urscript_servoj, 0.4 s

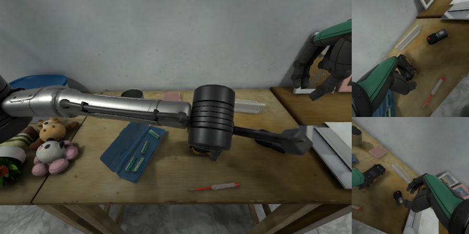R joints 86 59 -33 123 71 -103 43, 502 -223 252, 0 0 -100, 99 11 0, 25, tips 15 26 124, 24 66 125, 6 66 126, -10 40 66, -21 39 60. L joints 108 23 -89 121 55 -87 84, 458 -62 95, 0 0 -100, -97 25 0, 20, tips 15 -29 124, 24 -65 126, 6 -65 125, -10 -40 66, -21 -39 60. Torso joints 119. Base. Head 5 25. Camera 224 7 415, 74 7 -67, 8 -100 -2
servoj([1.4932, 1.0268, -0.5717, 2.1529, 1.2414, -1.8028, 0.7458]) # right
rq_move(190) # right
set_thumb([0.015, 0.026, 0.124]) # right
set_index([0.024, 0.066, 0.125]) # right
set_middle([0.006, 0.066, 0.126]) # right
set_ring([-0.010, 0.040, 0.066]) # right
set_little([-0.021, 0.039, 0.060]) # right
servoj([1.8912, 0.4012, -1.5511, 2.1056, 0.9553, -1.5109, 1.4629]) # left
rq_move(201) # left
set_thumb([0.015, -0.029, 0.124]) # left
set_index([0.024, -0.065, 0.126]) # left
set_middle([0.006, -0.065, 0.125]) # left
set_ring([-0.010, -0.040, 0.066]) # left
set_little([-0.021, -0.039, 0.060]) # left
set_torso([0.119])
set_base([0.000, 0.000, 0.0000])
set_head([0.0806, 0.4292])

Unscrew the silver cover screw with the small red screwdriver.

servoj([1.4931, 1.0262, -0.5754, 2.1517, 1.2435, -1.8033, 0.7466]) # right
rq_move(220) # right
set_thumb([0.015, 0.036, 0.123]) # right
set_index([0.024, 0.061, 0.125]) # right
set_middle([0.006, 0.061, 0.124]) # right
set_ring([-0.010, 0.041, 0.064]) # right
set_little([-0.021, 0.039, 0.057]) # right
servoj([1.7933, 0.1293, -1.6457, 2.0186, 0.8866, -1.8311, 2.0068]) # left
set_ring([-0.010, -0.040, 0.065]) # left
set_torso([0.121])
set_head([0.0777, 0.4292])
